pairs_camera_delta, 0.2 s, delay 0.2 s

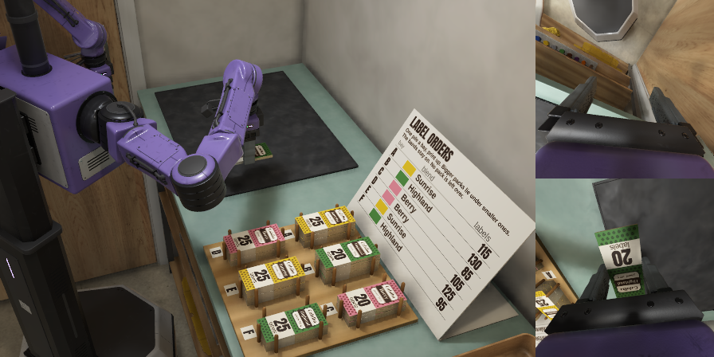R -58 -68 1491, 0 78 62, -33 -59 74, 57. L -492 -232 1752, 0 79 61, -64 -47 61, 94. Base. Camera 1831, 0 -79 -62

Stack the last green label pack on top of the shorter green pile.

R: position x=+42 y=+74 z=-94 rotation rx=-0.5 ry=+0.1 rz=-0.1 grip=-10 | L: position x=+0 y=+0 z=+0 rotation rx=+0.1 ry=+0.0 rz=+0.0 | base forward=+0 left=+0 turn_left=+0.0
